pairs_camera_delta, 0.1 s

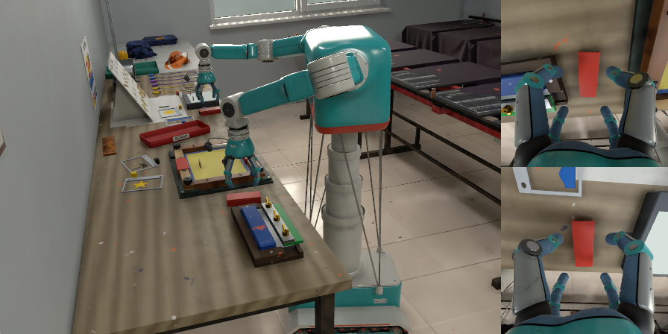R -195 -316 2180, 7 91 41, 46 -40 79, 82, tips 0 -48 123, 48 0 123, 0 47 123, -47 0 123. L -25 33 1364, 6 92 39, -77 -21 60, 82, tips 0 48 123, 48 0 123, 0 -48 123, -47 0 123. Base. Camera 672, -6 -91 -41

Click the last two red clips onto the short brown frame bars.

R: position x=+0 y=+1 z=+1 rotation rx=+0.1 ry=+0.1 rz=+0.0 grip=+1 thumb thumb_x=+0 thumb_y=+0 thumb_z=+0 index index_x=+0 index_y=+0 index_z=+0 middle middle_x=+0 middle_y=+0 middle_z=+0 ring ring_x=+0 ring_y=+0 ring_z=+0 | L: position x=+0 y=+7 z=+3 rotation rx=-0.1 ry=-0.1 rz=+0.0 grip=+1 index index_x=+1 index_y=+0 index_z=-1 middle middle_x=+0 middle_y=+0 middle_z=+0 ring ring_x=+0 ring_y=+0 ring_z=+1 | base forward=+0 left=+0 turn_left=+0.0
